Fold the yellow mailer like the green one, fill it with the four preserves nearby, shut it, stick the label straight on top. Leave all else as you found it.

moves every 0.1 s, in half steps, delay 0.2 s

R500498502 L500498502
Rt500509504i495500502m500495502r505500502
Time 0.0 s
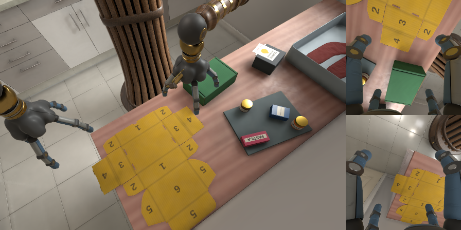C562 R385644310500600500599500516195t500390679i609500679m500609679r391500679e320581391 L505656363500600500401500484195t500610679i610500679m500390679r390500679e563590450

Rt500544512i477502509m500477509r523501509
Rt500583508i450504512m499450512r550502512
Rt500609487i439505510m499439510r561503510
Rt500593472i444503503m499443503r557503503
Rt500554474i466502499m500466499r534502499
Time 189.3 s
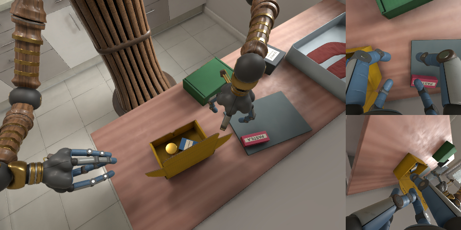C562 R427656285570567524563426522000t500529659i532505690m499536690r468504689e332648354 L549671339499600500546500589090t500555679i555500679m500445679r445500679e574603441

L575500450500506498500e481482450
L562502436500508498500e468484435
L550504425498508498500e458482419
L531502439
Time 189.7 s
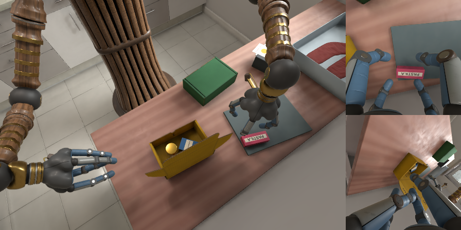C562 R427656285570567524563426522000t500529659i532505690m499536690r468504689e332648354 L567672329498600501551500586090t500555679i555500679m500445679r445500679e571599431

L511500472498502496500
hold
hold
hold
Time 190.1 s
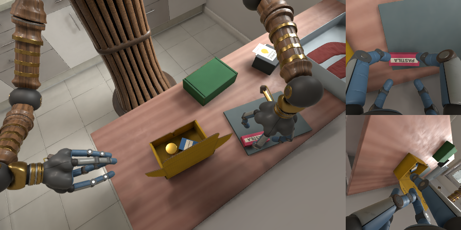C562 R427656285570567524563426522000t500529659i532505690m499536690r468504689e332648354 L573673319499600501554500584090t500555679i555500679m500445679r445500679e567597423

hold
hold
L496498500
L496498500
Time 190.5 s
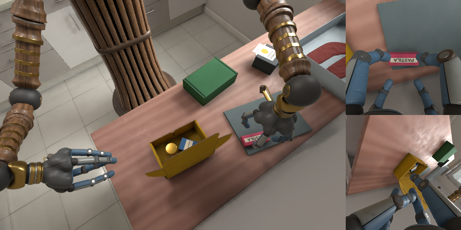C562 R427656285570567524563426522000t500529659i532505690m499536690r468504689e332648354 L573673319499600500554500584090t500555679i555500679m500445679r445500679e567597424

hold
hold
L500532504
L500562504500498500500
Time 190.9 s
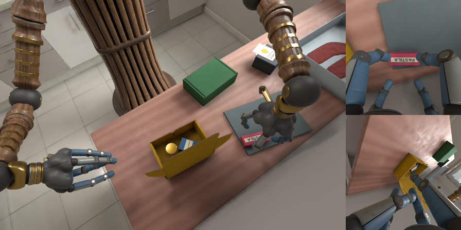C562 R427656285570567524563426522000t500529659i532505690m499536690r468504689e332648354 L573673319499600500554500584090t500555679i555500679m500445679r445500679e566597423

L500566502
L500554502t500497500i497500500m500503500r503500500
L498546504t500495500i495500500m500506500r505500500
L498536504t500495500r505500500e488512488
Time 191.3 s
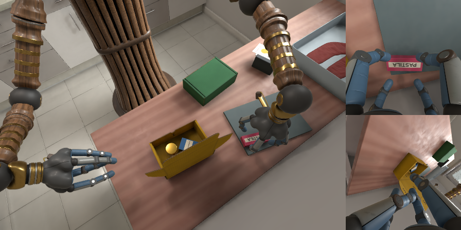C562 R427656285570567524563426522000t500529659i532505690m499536690r468504689e332648354 L573685319499600501553500585090t500555679i555500679m500445679r445500679e564605422

L498520504t500495500i495500500m500505500r505500500e490504488
Lt500498499i497500499m500504499r503500499
Lt500494499i492500498m500508498r508500498
Lt500496500i496500500m500504500r504500500
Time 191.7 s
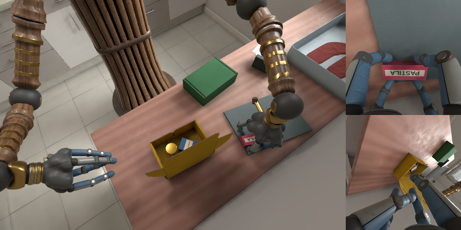C562 R427656285570567524563426522000t500529659i532505690m499536690r468504689e332648354 L573692319499600501553500585078t500548679i549500679m500451679r451500679e563606422

L500498502t500492501i492500501m500504501r508500501
Lt500497501i503500501m500498501r498500501
Lt500500499i499500499m500503499r501500499
Lt500498498i495500497m500508497r506501497
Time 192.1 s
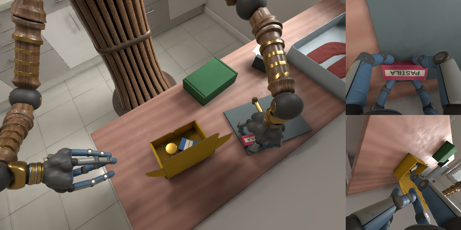C562 R427656285570567524563426522000t500529659i532505690m499536690r468504689e332648354 L573692319499600501553500585069t500544679i545500679m500456679r455500679e563606422

Lt500496498i492500498m500510497r508501497
Lt500495499r508501498
Lt500495498m501507498
hold
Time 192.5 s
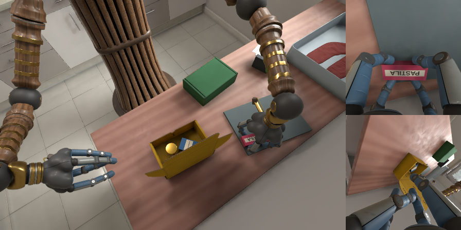C562 R427656285570567524563426522000t500529659i532505690m499536690r468504689e332648354 L573692319499600501553500585065t500543678i543501678m499458678r457500678e563606422

Li494499498
Lm502506498
hold
hold
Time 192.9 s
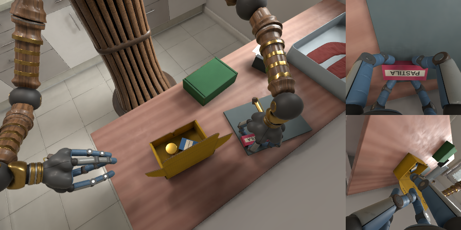C562 R427656285570567524563426522000t500529659i532505690m499536690r468504689e332648354 L573692319499600501553500585064t500543678i543501678m499459678r458499678e563606422

L500496504
hold
hold
L500496502i494498498r506503498
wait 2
L498470502
L500440502
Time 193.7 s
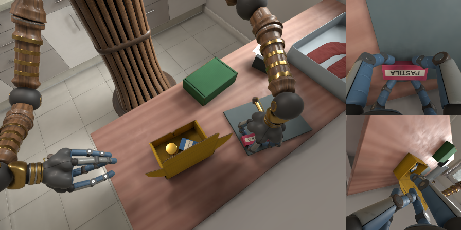C562 R427656285570567524563426522000t500529659i532505690m499536690r468504689e332648354 L573691319499600501553500585064t500543678i543501678m499459678r458500678e563606422

L500424504500502500500
L496422510500506500500
L485432532500516500500e525470523
L469450557500528502500e535478545
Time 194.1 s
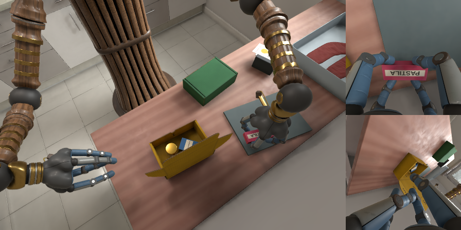C562 R427656285570567524563426522000t500529659i532505690m499536690r468504689e332648354 L573676320500600500555500584065t500543678i543501678m499459678r458500678e566600425

L460472565500534502500
L449488561502536502500
L435498552502536502500
L423500544502534502500
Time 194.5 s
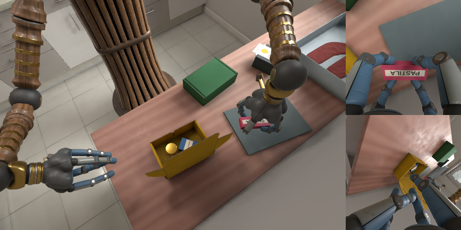C562 R427656285570567524563426522000t500529659i532505690m499536690r468504689e332648354 L566669331500600500571500571065t500543678i543501678m499459678r458500678e573597434

L417500534502534502500e500508506
L417498522500534502500i494497498m503506498r506504498e496500490
L420498504500534502500
L422500488502536502500
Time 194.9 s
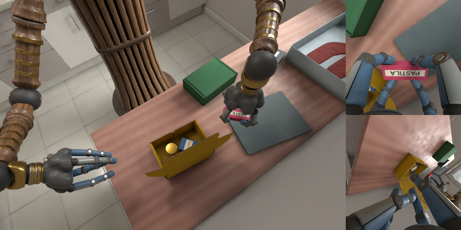C562 R427656285570567524563426522000t500529659i532505690m499536690r468504689e332648354 L547669339500600500589500546065t500543678i543500678m499459678r458500678e575599440

L421500478502536502500
L421498472500534502500e471496445
L423496468500534500500e467492441
L425496466500534500500e463494439
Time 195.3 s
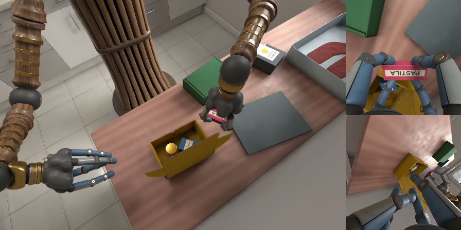C562 R427656285570567524563426522000t500529659i532505690m499536690r468504689e332648354 L529669335499600501598501521065t500543678i543500678m499459678r458500678e570599431

L423498460498532502500e459498439
L421498454498534502500e452496435
L425500448498534500500e444494429
L433502446498532500500e440494429
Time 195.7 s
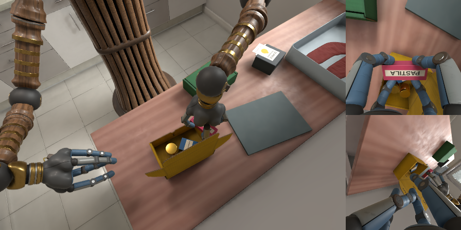C562 R427656285570567524563426522000t500529659i532505690m499536690r468504689e332648354 L514669326499600501600501498065t500543678i543500678m499459678r458500678e564598421

L453504453498530500500
L475512465498526500500
L495534478498514500500
L504554490t500495499i495498498m504506498
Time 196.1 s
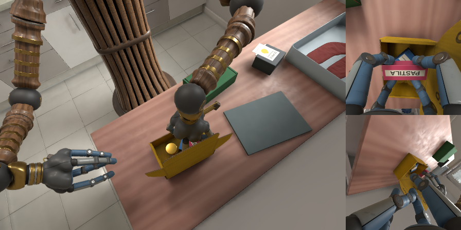C562 R427656285570567524563426522000t500529659i532505690m499536690r468504689e332648354 L501671314499600501596501471065t500543678i543500678m499459678r458500678e551596405

L506552498
L502540502
L500526502
L500518502
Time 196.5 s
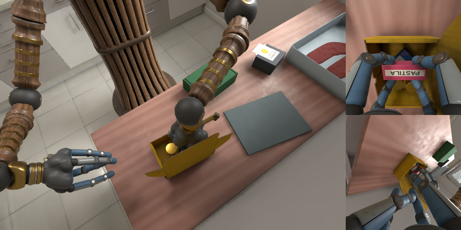C562 R427656285570567524563426522000t500529659i532505690m499536690r468504689e332648354 L501681312499600501595501470065t500543678i543500678m499459678r458500678e549601404

L502508504
L502502504e498494496
Le496494494
L500496502
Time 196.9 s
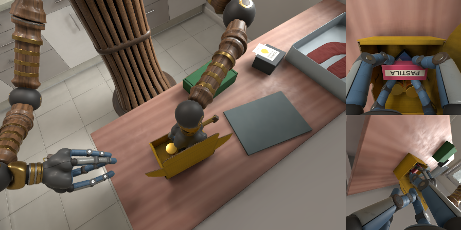C562 R427656285570567524563426522000t500529659i532505690m499536690r468504689e332648354 L501685312499600501595501470065t500543678i543500678m500459678r458500678e549603405

Lt500496499i496498499m503504499r505503499
Lt500499500i499499500m501502500r502501500
Lt500501500i501500500m500499500r499500500
Lt500501500i501500500m500499500r499500500
Lt500502500i502500500m500498500r498501500
Lt500503500i503499500m501497500r497501500
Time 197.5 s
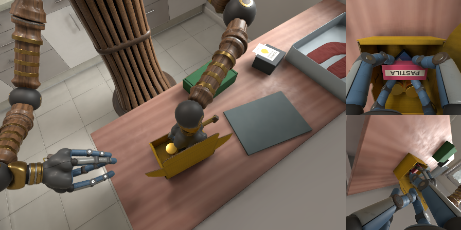C562 R427656285570567524563426522000t500529659i532505690m499536690r468504689e332648354 L501685312499600501595501470067t500544679i544501678m499458678r457500678e549603404

Lt500506500i506499500m501494500r494501500
Lm501494500
Lr496500500
Lm500497500
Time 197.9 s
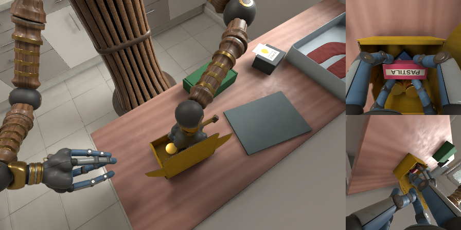C562 R427656285570567524563426522000t500529659i532505690m499536690r468504689e332648354 L501685312499600501595501470076t500549679i548500678m500454678r452500678e549603404

L500494504i501500501
L502468504
L500440506
L489430528
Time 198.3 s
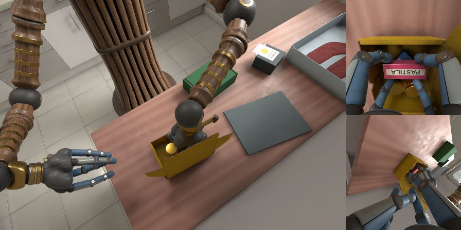C562 R427656285570567524563426522000t500529659i532505690m499536690r468504689e332648354 L501684312499600501595501470081t500551679i551500679m500450678r450500678e549602405

L477432549500498500500e524472515
L483452544500484502500
L497472532500470504500
L503482522500466506500
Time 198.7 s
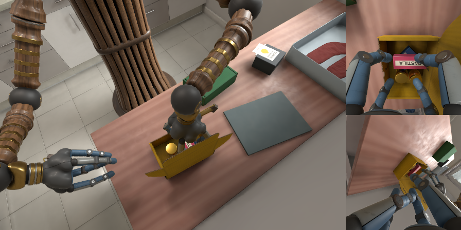C562 R427656285570567524563426522000t500529659i532505690m499536690r468504689e332648354 L498670318500600500596500472081t500551679i551500679m500450678r450500678e554596408

L504482520500466506500
L504484520500466506500
L508486518498466506500e514504518
L510486518498466504500
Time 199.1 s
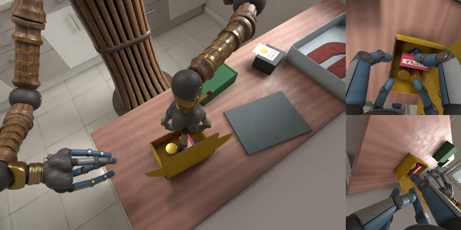C562 R427656285570567524563426522000t500529659i532505690m499536690r468504689e332648354 L498665323496600499600504498081t500551679i551500679m500450678r450500678e558598413

L514488516500464504500
L514490516500466506500
L516490514498466504500
L518490514498466504500
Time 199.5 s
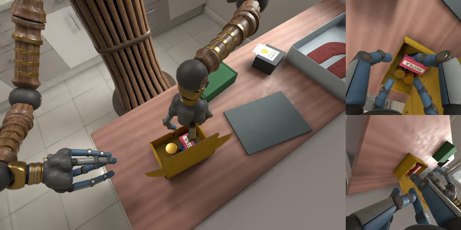C562 R427656285570567524563426522000t500529659i532505690m499536690r468504689e332648354 L500663326494600496597507522081t500551679i551500679m500450678r450500678e561599416

L516490514498466504500e512508520
L518492514498466504500e515504522
L520494514498466504500
L522496515500466506500
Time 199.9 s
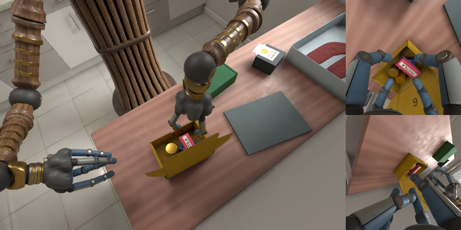C562 R427656285570567524563426522000t500529659i532505690m499536690r468504689e332648354 L504661328492599492586511550081t500551679i551500679m500450678r450500678e565601423

L522496515500466506500
L524494515498466504500
L522496515498466504500
L522498517498466504500e513508526
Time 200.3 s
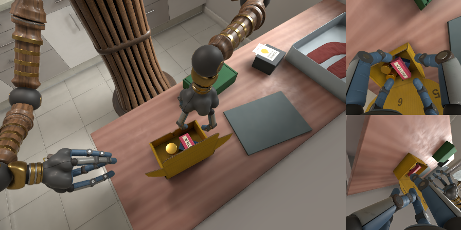C562 R427656285570567524563426522000t500529659i532505690m499536690r468504689e332648354 L509660331490599489569514571081t500551679i551500679m500450678r450500678e568605429

L526498519498470504500
L533498521490488510500
L537500523482510516500
L545500527480520516500
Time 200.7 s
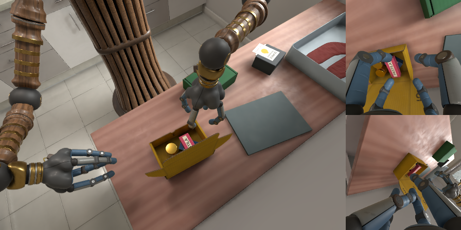C562 R427656285570567524563426522000t500529659i532505690m499536690r468504689e332648354 L515660335490598485550519585081t500551679i551500679m500450678r450500678e572608439

L553500527478522517500
L557500527478522519500
L561502529478522519500e504540582
L565504528478522519500
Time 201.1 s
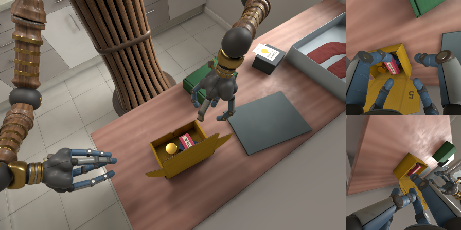C562 R427656285570567524563426522000t500529659i532505690m499536690r468504689e333648354 L525660340474592472558538572081t500551679i551500679m500449678r450500678e575618459

L563502526480520516500
L536500517488512508500
L510500508496504502500
hold
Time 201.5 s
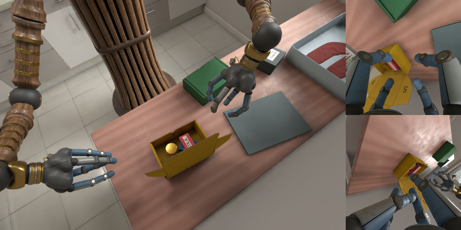C562 R427656285570567524563426522000t500529659i532505690m499536690r468504689e333648354 L538660345458583463561556556081t500551679i551500679m500450678r450500678e574626473

hold
hold
hold
Lt500496501i499500501m500501502r501499501
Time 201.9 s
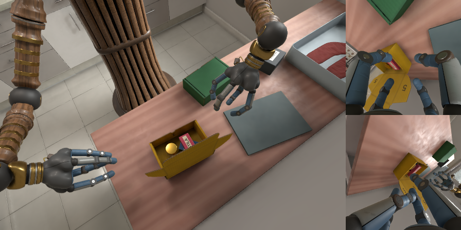C562 R427656285570567524563426522000t500529659i532505690m499536690r468504689e333648354 L538660345457583463562556555081t500551679i551500679m500450678r450500678e574626473

Lt500477502i500498505m500506504r506499503
Lt500451497i488496509m500506510r505498510
Lt500433484i482495509m499515509r515497509
Lt500444479i481496505m499514506r514497506
Lt500467482m499512501r512498502
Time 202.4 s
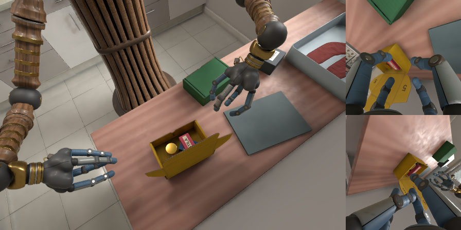C562 R427656285570567524563426522000t500529659i532505690m499536690r468504689e333648354 L538660345457583463562556555045t500517680i548497687m500452686r452499686e574626473

Lt500487490m500506500r507499500
Lt500495496m500505500r506500500
Lt500499499r504500500
R512520500500498498500 L476502505498498502500t500498499m500502500r502500500
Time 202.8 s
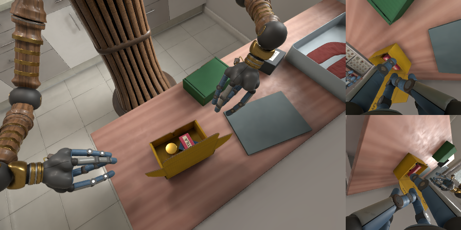C562 R427656285570567524563426522000t500529659i532505690m499536690r468504689e333648354 L538660345457583463562556555000t500473661i533495690m499464690r465496689e574626473

R536560499502494496500 L434508510496496506500t500497498m500504499e486528508
R552580495504490494500 L406514512494494506500t500498498e478542513
R556576485502490492500 L402516510492492506500e472550511
R551562477502492494500 L402518506492492508500t500498498e468552507
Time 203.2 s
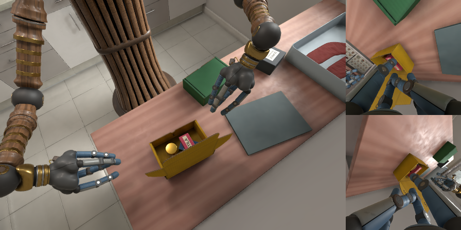C562 R433665285571565527561424523000t500529659i532505690m499536690r468504689e338650354 L528662346456581461559559555000t500472661i532495690m499464691r468496689e571631475

R547548471502492494500 L402520502492492508500e466550501
R545532465500492494500 L402520498492490508500
R543518459500494494500 L404522492494488506500
R539504451 L408524488494486504500
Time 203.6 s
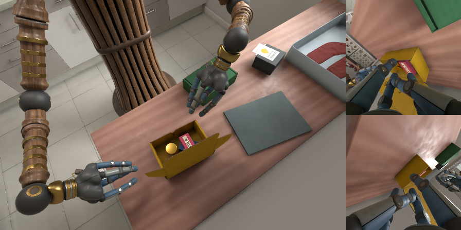C562 R444678279572560535555420525000t500529659i532505690m499536690r468504689e349645347 L506666346455576453552565555000t500472661i532495690m499464690r468496689e564643476

R532492437498500500500 L416526488496482504500t500498498
R530484437 L420526486496480504500
R533478457 L416528484496480502500m500503499
R534472483 L409528478496480502500
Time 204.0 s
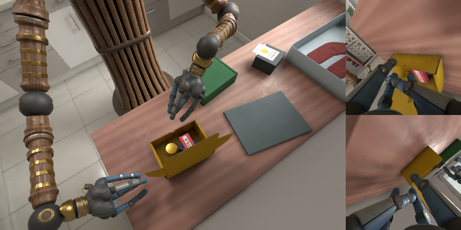C562 R453679267572558537552419526000t500529659i532505690m499536690r468504689e363631336 L487672343459573445542568559000t500472661i532495690m499464690r468496689e553655472

R534462501e516480490 L405528470496480500500t500499498
R532460511e506490494 L407526462498480500500m500501500
R520474510 L423520452498482500500t500500499
L445516449498486500500t500499499e455512439
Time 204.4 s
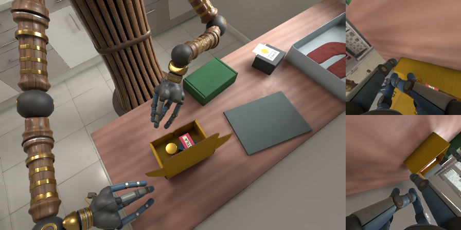C562 R460674263572559537552419526000t500529659i532505690m499536690r468504689e367627333 L470678337465571439533570563000t500472660i532494690m499465690r468496689e541663466

L473512457
R498498508 L491506468m500503499
R495496530 L502502484
R487496548 Lt500498499m500503500
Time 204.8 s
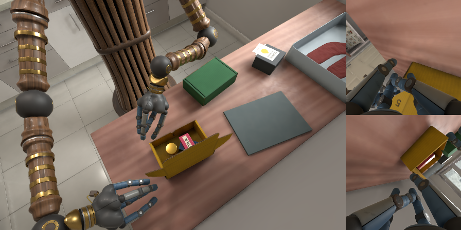C562 R462671264572559536553419527000t500529659i532505690m499536690r468504689e366628333 L457682325472571436527570566000t500473661i532494690m499464690r468496689e531667452

R479500553 Lm500502500
R477502551
R483510552 Lm500505499r498499501
R493512556m501497500e477536529 Lt500497498
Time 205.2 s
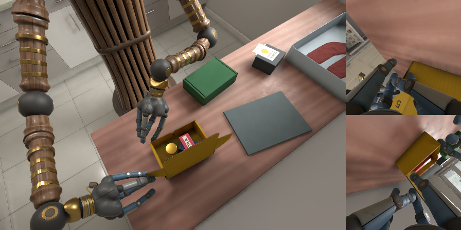C562 R459671272572559536553419527000t500529659i532505690m499536690r468504689e359636339 L457682324472571435527571565000t500473661i532494690m499463691r469497689e531667452

R505512556m501496500e485530526 Lm500504499r498499501
R511506542 L500498502t500498498r497500501
R506494502t500501499m502494499 Lr499499500
R499482462t500501499m502493499 Lm500503499r502499499
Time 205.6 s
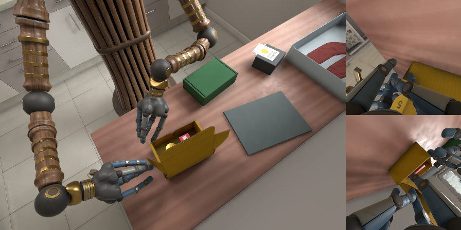C562 R458674284572559536553419526000t500529660i532505690m498536690r468504689e352647348 L457682324472571435527571565000t500472661i532494690m499464690r469497690e531667452

R501482444 Lr500500499
R505488446t500500499m500495499 Lm500502499
R503490470t500500499m500497499 Lm500501500
Rt500503497
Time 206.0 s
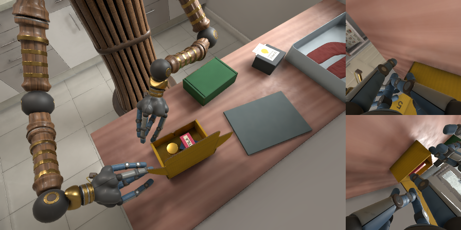C562 R458671276572559537552419526000t500528661i532505690m500537691r468504689e358638340 L457682324472571435527571565000t500472660i532494690m499464690r470496689e531667452

Rt500505495m500495498
R500498502t500502498m499494498 Lm500501500
Rt500501499 Lm500502499
hold
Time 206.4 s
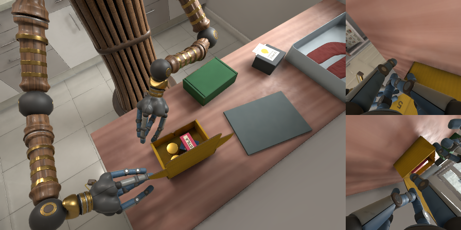C562 R458670273572559537552419527000t500529659i532505690m500535690r468504689e358637339 L457682324472571435527571565000t500472660i532494690m499463690r468496689e531667452

Rm499495498 L502500502
R502498502t500501499m499495498 L502500502m500499500
Rm499494498 L502500502t500498498m500499501
Rm499493498
Rt500500499m499494499
R500498502 Lt500499499m500504499
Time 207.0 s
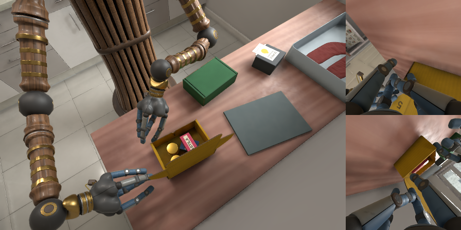C562 R459671273572559536552419527000t500528659i532505690m499533688r468504689e358637339 L457682324472571435527571565000t500471659i532494690m499461691r468496689e531667452

R492500496500498500500m500498499 L502498502500498500500m500506499
R478504489500496500500m500499499 L504498502m500505499
R487504472500496500500t500501500m500500499 L504498502500498500500r502500500
R513502454t500501499m500501500 L504498502m500505499r502500500
